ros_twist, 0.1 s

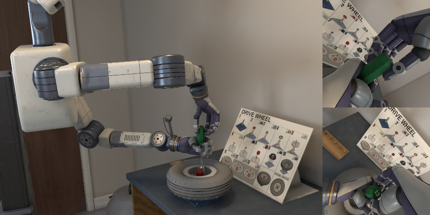R 588 -49 1106, -32 -12 -94, 88 33 -34, 25, tips 15 29 124, 21 70 125, 4 66 125, -13 63 122, -28 64 109. L 602 -106 1052, 23 -97 -3, -97 -23 6, 11, tips 15 -7 125, 19 -32 83, 6 -33 82, -9 -30 79, -18 -32 71. Base. Camera 85 -1429 1562, 24 94 -24, 96 -26 -6

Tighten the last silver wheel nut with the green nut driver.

right_twist: {linear: {x: 0.004, y: 0.004, z: 0.005}, angular: {x: 0.06, y: -0.01, z: -2.06}}
right_gripper: {position: 0.010}
right_thumb: {thumb_x: 0.006, thumb_y: -0.015, thumb_z: 0.009}
right_index: {index_x: 0.000, index_y: 0.000, index_z: 0.000}
right_middle: {middle_x: 0.000, middle_y: 0.000, middle_z: 0.000}
right_ring: {ring_x: 0.000, ring_y: 0.000, ring_z: 0.000}
right_little: {little_x: 0.000, little_y: 0.000, little_z: 0.000}
left_twist: {linear: {x: 0.000, y: 0.000, z: 0.000}, angular: {x: 0.00, y: 0.00, z: 0.00}}
left_gripper: {position: 0.010}
left_thumb: {thumb_x: 0.000, thumb_y: 0.000, thumb_z: 0.000}
left_index: {index_x: 0.000, index_y: 0.000, index_z: 0.000}
left_middle: {middle_x: 0.000, middle_y: 0.000, middle_z: 0.000}
left_ring: {ring_x: 0.000, ring_y: 0.000, ring_z: 0.000}
left_little: {little_x: 0.000, little_y: 0.000, little_z: 0.000}
cmd_vel: {linear: {x: 0.000, y: 0.000}, angular: {z: 0.00}}
